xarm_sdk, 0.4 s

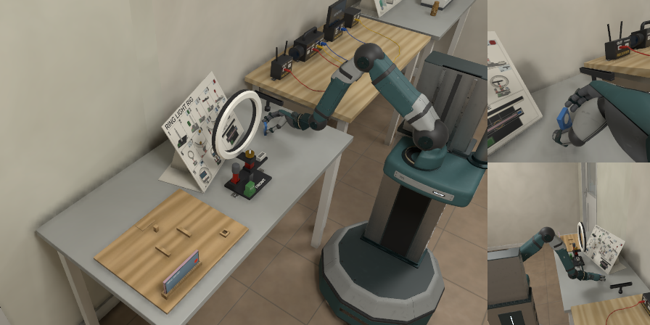R 106 -630 32, 55 -62 -56, -72 -70 6, 51, tips 15 14 124, 21 80 125, 4 80 125. Base. Camera 1435 172 1148, -63 -43 -65, -59 81 3
arm.set_servo_cartesian([105.6, -630.5, 32.4, 173.6, -56.0, -40.4])
arm.set_gripper_position(452)
arm.move_thumb(14.6, 13.7, 123.9)
arm.move_index(20.9, 79.6, 125.1)
arm.move_middle(3.7, 79.8, 124.8)
base.move(0.0, 0.0, 0.0)

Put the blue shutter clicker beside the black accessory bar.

arm.set_servo_cartesian([106.3, -630.4, 31.9, 173.6, -56.0, -40.4])
arm.set_gripper_position(367)
arm.move_thumb(15.5, 19.7, 123.9)
arm.move_index(20.9, 74.6, 125.1)
arm.move_middle(3.7, 75.8, 124.8)
base.move(0.2, 0.0, 0.0)
